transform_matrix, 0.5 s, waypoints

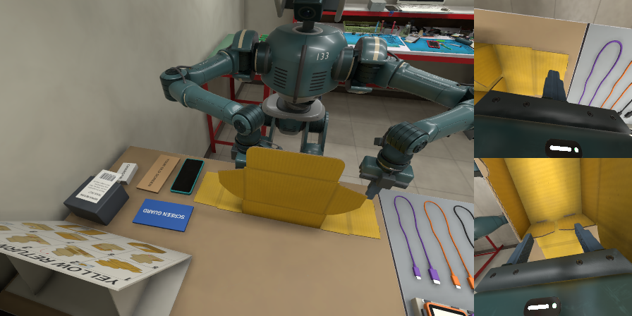R 472 -102 88, 0 0 -100, 100 2 0, 81. L 432 259 62, 4 -1 -100, 11 99 0, 0. Base. Camera 901 -9 606, -68 -20 -71, -26 97 -2
right matrix: -0.020 1.000 -0.003 0.472 1.000 0.020 0.003 -0.102 0.003 -0.002 -1.000 0.088; gripper: 0.081
left matrix: -0.993 0.113 0.042 0.432 0.113 0.994 -0.007 0.259 -0.042 -0.002 -0.999 0.062; gripper: 0.000
base: 0.000 0.000 0.000

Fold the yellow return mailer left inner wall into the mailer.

right matrix: -0.023 1.000 -0.001 0.471 1.000 0.023 -0.001 -0.103 -0.001 -0.001 -1.000 0.074; gripper: 0.082
left matrix: -0.987 0.160 -0.003 0.470 0.160 0.987 0.003 0.308 0.004 0.003 -1.000 0.015
